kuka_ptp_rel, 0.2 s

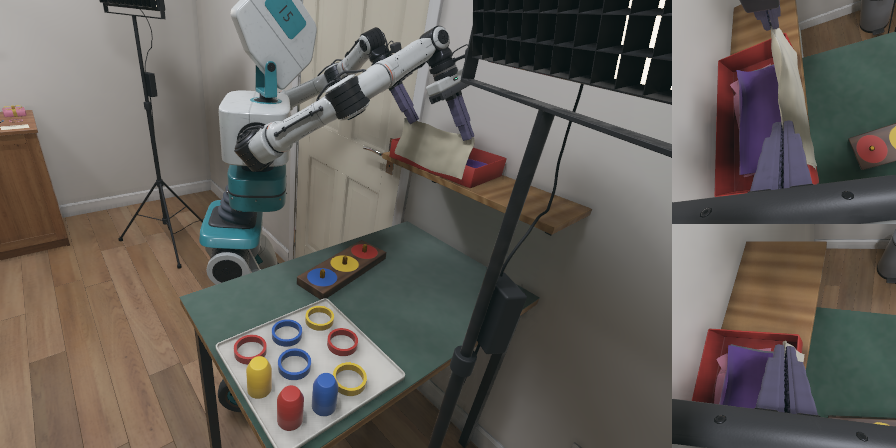R joints 129 28 -102 60 -90 96 87, 626 -294 462, 46 -25 -85, -80 -54 -28, 2. L joints 116 -1 -69 70 83 -88 14, 518 -135 462, 52 -36 -77, -79 -54 -28, 2. Torso joints 334. Base. Camera 120 -1281 723, 14 87 -48, 99 -12 8

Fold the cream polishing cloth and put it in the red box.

R: PTP_REL {A1 -2.25, A2 -4.08, A3 -0.27, A4 -5.85, A5 -0.34, A6 -1.00, A7 -1.66}
R: GRIP(1.6)
L: PTP_REL {A1 -2.05, A2 1.48, A3 -0.12, A4 -0.78, A5 -0.39, A6 1.19, A7 -2.46}
L: GRIP(0.0)
